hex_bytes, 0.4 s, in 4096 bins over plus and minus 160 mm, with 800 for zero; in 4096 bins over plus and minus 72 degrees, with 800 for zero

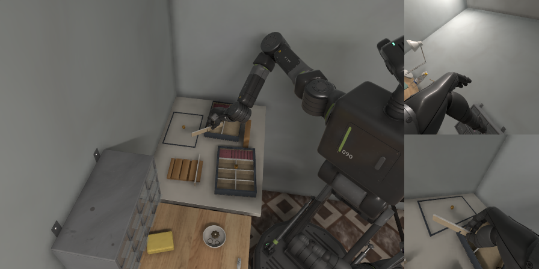R 45 984 1009, -25 97 5, -41 -15 90, 0, tips 15 41 125, 24 55 125, 6 55 125, -10 43 56, -22 42 51. L 189 596 241, -85 -15 50, 42 36 83, 96, tips 15 12 123, 21 -106 124, 4 -106 125, -13 -107 122, -28 -104 102. Camera 1075, 0 72 70, 100 0 0

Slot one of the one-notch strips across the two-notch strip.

5469527B37CB7D69C3FFC800800800800800800800800800800800800800800800800800800800800800000800800800800800800800800800800800800800800800
